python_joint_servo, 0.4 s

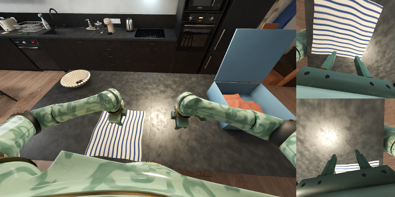R joints 59 32 -83 114 89 -109 19, 367 -98 206, 13 1 -99, -99 -10 -14, 56. L joints 37 49 -60 126 87 -117 21, 336 210 205, 14 2 -99, 98 11 14, 56. Torso joints 589. Base. Head 10 50. Camera 90 14 713, 63 11 -77, 17 -99 0
right.servo_j([1.031, 0.551, -1.446, 1.987, 1.558, -1.902, 0.335])
right.gripper.move(0.056)
left.servo_j([0.653, 0.850, -1.053, 2.206, 1.522, -2.044, 0.367])
left.gripper.move(0.056)
torso.move(0.589)
base.move(0.000, 0.000, 0.000)
head.move(0.172, 0.872)

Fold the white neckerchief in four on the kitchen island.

right.servo_j([1.030, 0.554, -1.445, 1.988, 1.558, -1.900, 0.333])
left.servo_j([0.654, 0.848, -1.055, 2.205, 1.523, -2.047, 0.370])
base.move(-0.005, 0.077, -0.012)
